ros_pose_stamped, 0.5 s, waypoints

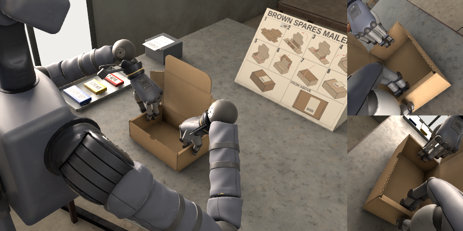R 455 -107 774, 8 -1 -100, 8 100 0, 4, tips 14 37 124, 23 55 125, 6 56 124, -10 43 56, -22 42 51. L 465 103 776, 8 0 -100, 2 100 0, 4, tips 15 -38 123, 23 -57 123, 5 -56 124, -10 -43 56, -22 -42 51. Base. Camera -195 -682 1565, 56 56 -61, 72 -70 1
right_pose: {position: {x: 0.4551, y: -0.1069, z: 0.7737}, orientation: {x: 0.040, y: 0.998, z: -0.001, w: 0.039}}
right_gripper: {position: 0.0039}
right_thumb: {thumb_x: 0.0142, thumb_y: 0.0367, thumb_z: 0.1239}
right_index: {index_x: 0.0226, index_y: 0.0550, index_z: 0.1249}
right_middle: {middle_x: 0.0061, middle_y: 0.0563, middle_z: 0.1240}
right_ring: {ring_x: -0.0104, ring_y: 0.0431, ring_z: 0.0562}
right_little: {little_x: -0.0219, little_y: 0.0417, little_z: 0.0506}
left_pose: {position: {x: 0.4651, y: 0.1029, z: 0.7758}, orientation: {x: 0.009, y: 0.999, z: -0.002, w: 0.038}}
left_gripper: {position: 0.0041}
left_thumb: {thumb_x: 0.0148, thumb_y: -0.0377, thumb_z: 0.1232}
left_index: {index_x: 0.0227, index_y: -0.0573, index_z: 0.1235}
left_middle: {middle_x: 0.0054, middle_y: -0.0562, middle_z: 0.1240}
left_ring: {ring_x: -0.0097, ring_y: -0.0433, ring_z: 0.0557}
left_little: {little_x: -0.0219, little_y: -0.0418, little_z: 0.0507}
base: {forward: 0.0000, left: 0.0000, turn_left: 0.000}

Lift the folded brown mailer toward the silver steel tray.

right_pose: {position: {x: 0.4556, y: -0.1068, z: 0.7736}, orientation: {x: 0.041, y: 0.998, z: -0.002, w: 0.036}}
right_gripper: {position: 0.0156}
right_thumb: {thumb_x: 0.0143, thumb_y: 0.0289, thumb_z: 0.1239}
right_index: {index_x: 0.0227, index_y: 0.0627, index_z: 0.1250}
right_middle: {middle_x: 0.0063, middle_y: 0.0638, middle_z: 0.1240}
right_ring: {ring_x: -0.0094, ring_y: 0.0416, ring_z: 0.0572}
right_little: {little_x: -0.0212, little_y: 0.0409, little_z: 0.0510}
left_pose: {position: {x: 0.4659, y: 0.1035, z: 0.7731}, orientation: {x: 0.007, y: 0.999, z: -0.001, w: 0.035}}
left_gripper: {position: 0.0158}
left_thumb: {thumb_x: 0.0149, thumb_y: -0.0293, thumb_z: 0.1237}
left_index: {index_x: 0.0230, index_y: -0.0653, index_z: 0.1242}
left_middle: {middle_x: 0.0055, middle_y: -0.0644, middle_z: 0.1244}
left_ring: {ring_x: -0.0098, ring_y: -0.0429, ring_z: 0.0566}
left_little: {little_x: -0.0215, little_y: -0.0418, little_z: 0.0507}
